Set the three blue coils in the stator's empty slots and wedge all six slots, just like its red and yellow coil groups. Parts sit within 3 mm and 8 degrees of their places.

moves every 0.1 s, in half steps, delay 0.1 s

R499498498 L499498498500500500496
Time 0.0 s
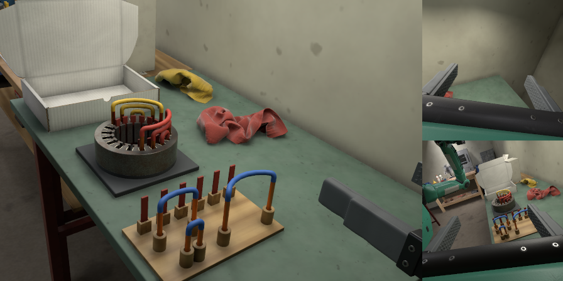C529 R537546321448507585585512551110e531618235 L476497419598514512512503401110e378563448

L500506494497500503500
L505518489494498507489
L512538478490498514500
L517558467481496522485
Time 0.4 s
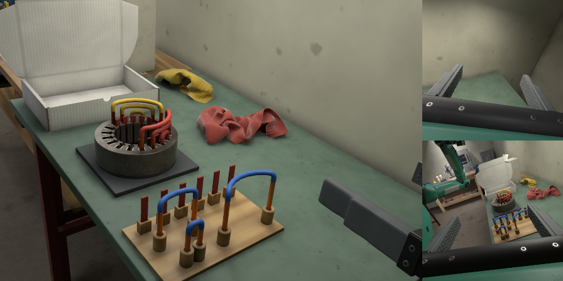C529 R537545321448507585585512551110e531618235 L477500417597519513513501401095e379562448

L522576456475494530500
L529592448471492536486
L530602444470490540500
L528602443472486542487
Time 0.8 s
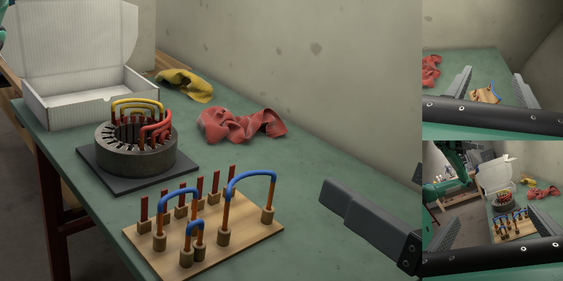C529 R537545321448507585585512551110e531618235 L483519407589543511519485403066e387561448

L528602443474486543500
L527602441476486543492e572490489
L524598444479486544500e556474493
L521594448482486543493e545460494
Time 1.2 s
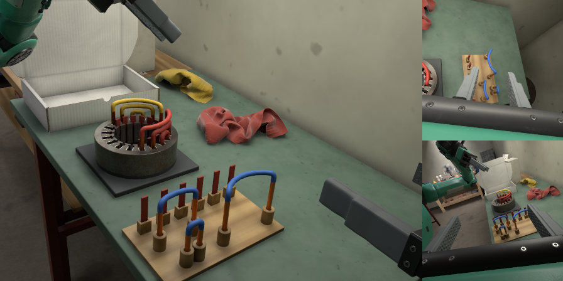C529 R537546321448507585585512551110e531618235 L490542395569572509536476410044e403560447

L520592450484488543500e548460491
L520588450488490542496e558466485
L520586450490492543500e558470485
L518588451490492545496e562474480
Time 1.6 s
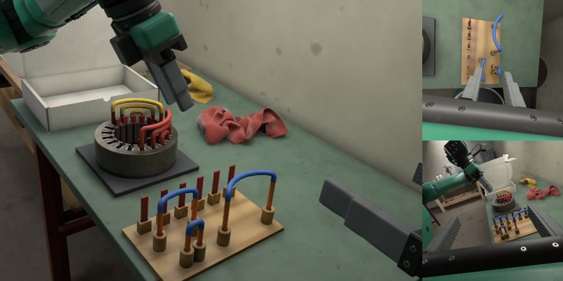C529 R537545321448507585585512551110e531618235 L495563384541591506551482416033e414552445

L517584453490492543500e563480476
L517578455493494540500e564480472
L513570462495496534500e557496472
L508560471495496526500e544520477
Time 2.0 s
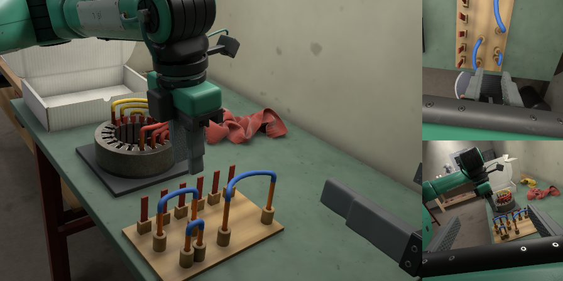C529 R537545321448507585585512551110e531617234 L499581373510599502560496420029e428546439

L505546483496498515500e525524486
L500534494
R494498500 L496522499500500500500
hold
